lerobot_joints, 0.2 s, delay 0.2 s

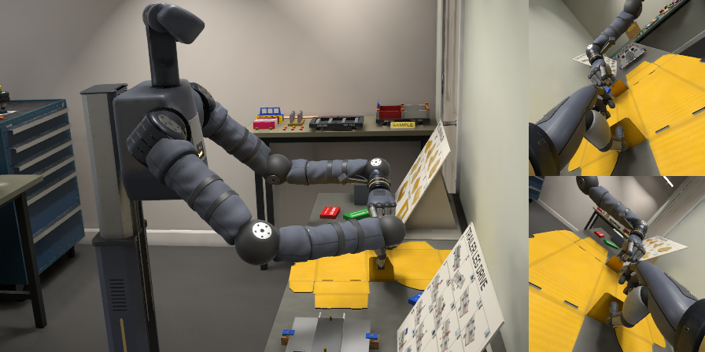R joints 48 28 -53 66 111 -64 -78, 573 -70 56, 1 40 -92, 3 92 40, 24, tips 16 20 107, 16 74 108, 6 44 74, -10 40 66, -21 39 60. L joints 41 17 -28 61 90 -82 -80, 577 77 56, -1 -40 -92, 3 92 -40, 25, tips 16 -19 106, 16 -73 108, 6 -44 74, -10 -40 66, -21 -39 60. Torso joints 713. Base. Camera 447 -1646 736, -9 96 -28, 100 8 -6
{"right_j1.pos": 47.9, "right_j2.pos": 28.5, "right_j3.pos": -52.7, "right_j4.pos": 66.3, "right_j5.pos": 110.5, "right_j6.pos": -63.6, "right_j7.pos": -78.2, "right_grip.pos": 25, "right_thumb_x.pos": 16.1, "right_thumb_y.pos": 19.6, "right_thumb_z.pos": 106.9, "right_index_x.pos": 16.4, "right_index_y.pos": 73.8, "right_index_z.pos": 107.8, "right_middle_x.pos": 6.0, "right_middle_y.pos": 43.6, "right_middle_z.pos": 74.0, "right_ring_x.pos": -9.6, "right_ring_y.pos": 40.4, "right_ring_z.pos": 66.2, "right_little_x.pos": -21.2, "right_little_y.pos": 39.2, "right_little_z.pos": 59.9, "left_j1.pos": 41.4, "left_j2.pos": 17.5, "left_j3.pos": -27.5, "left_j4.pos": 61.0, "left_j5.pos": 89.9, "left_j6.pos": -81.6, "left_j7.pos": -80.1, "left_grip.pos": 26, "left_thumb_x.pos": 16.1, "left_thumb_y.pos": -19.0, "left_thumb_z.pos": 106.3, "left_index_x.pos": 16.4, "left_index_y.pos": -73.5, "left_index_z.pos": 107.8, "left_middle_x.pos": 6.0, "left_middle_y.pos": -43.6, "left_middle_z.pos": 74.3, "left_ring_x.pos": -9.6, "left_ring_y.pos": -40.4, "left_ring_z.pos": 66.0, "left_little_x.pos": -21.3, "left_little_y.pos": -39.3, "left_little_z.pos": 59.9, "t1.pos": 712.7, "forward.pos": 0.0, "left.pos": 0.0, "turn_left.pos": 0.0}

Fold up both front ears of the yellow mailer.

{"right_j1.pos": 50.5, "right_j2.pos": 36.4, "right_j3.pos": -58.9, "right_j4.pos": 78.7, "right_j5.pos": 103.5, "right_j6.pos": -62.2, "right_j7.pos": -66.2, "right_grip.pos": 28, "right_thumb_x.pos": 15.7, "right_thumb_y.pos": 18.1, "right_thumb_z.pos": 106.9, "right_index_x.pos": 16.0, "right_index_y.pos": 75.8, "right_index_z.pos": 107.8, "right_middle_x.pos": 6.0, "right_middle_y.pos": 43.6, "right_middle_z.pos": 74.1, "right_ring_x.pos": -9.6, "right_ring_y.pos": 39.8, "right_ring_z.pos": 65.5, "right_little_x.pos": -21.0, "right_little_y.pos": 39.2, "right_little_z.pos": 60.0, "left_j1.pos": 39.7, "left_j2.pos": 24.6, "left_j3.pos": -31.6, "left_j4.pos": 74.4, "left_j5.pos": 84.9, "left_j6.pos": -82.3, "left_j7.pos": -70.2, "left_grip.pos": 29, "left_thumb_x.pos": 16.3, "left_thumb_y.pos": -16.8, "left_thumb_z.pos": 106.4, "left_index_x.pos": 16.5, "left_index_y.pos": -76.6, "left_index_z.pos": 107.8, "left_middle_x.pos": 6.0, "left_middle_y.pos": -43.3, "left_middle_z.pos": 74.7, "left_ring_x.pos": -9.8, "left_ring_y.pos": -40.9, "left_ring_z.pos": 65.3, "left_little_x.pos": -21.0, "left_little_y.pos": -39.2, "left_little_z.pos": 59.9, "t1.pos": 713.6, "forward.pos": -0.2, "left.pos": 0.0, "turn_left.pos": 0.0}
